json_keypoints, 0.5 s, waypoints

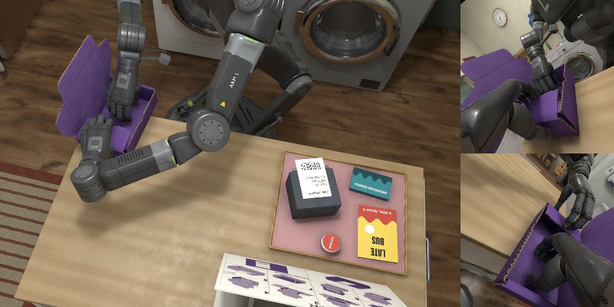R 357 140 838, -1 -1 -100, 66 75 -1, 40, tips 15 20 124, 21 76 125, 5 74 125, -12 75 122, -28 77 109. L 449 240 886, -17 -47 -87, 30 81 -50, 68, tips 15 -5 125, 21 -87 125, 4 -88 125, -12 -85 121, -28 -86 109. Base. Camera 463 942 1988, -24 -42 -87, -91 41 5
{"right": {"points": [357.9, 141.3, 957.7, 337.3, 117.0, 838.1, 377.1, 162.4, 837.3], "thumb": [15.0, 19.6, 124.2], "index": [21.1, 76.4, 125.2], "middle": [4.7, 73.6, 125.4], "ring": [-12.4, 74.8, 121.8], "little": [-28.0, 76.7, 108.8]}, "left": {"points": [469.7, 296.1, 990.0, 462.1, 275.6, 864.1, 436.0, 204.2, 907.9], "thumb": [14.9, -4.8, 125.3], "index": [21.0, -86.9, 125.5], "middle": [4.3, -88.1, 125.3], "ring": [-12.5, -84.7, 121.4], "little": [-27.8, -86.2, 109.4]}, "base": [0.0, 0.0, 0.000]}

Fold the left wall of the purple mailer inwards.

{"right": {"points": [358.1, 141.0, 944.4, 333.6, 112.7, 826.2, 374.8, 159.4, 823.0], "thumb": [14.8, 19.4, 124.4], "index": [21.1, 81.9, 126.2], "middle": [3.4, 72.5, 125.4], "ring": [-12.3, 74.3, 122.0]}, "left": {"points": [468.9, 286.3, 988.0, 463.9, 273.8, 862.3, 435.7, 207.1, 895.3], "thumb": [15.7, -9.8, 125.2], "index": [21.0, -82.6, 125.5], "middle": [4.3, -85.0, 125.3], "ring": [-12.4, -82.1, 121.4], "little": [-27.8, -83.4, 109.4]}}
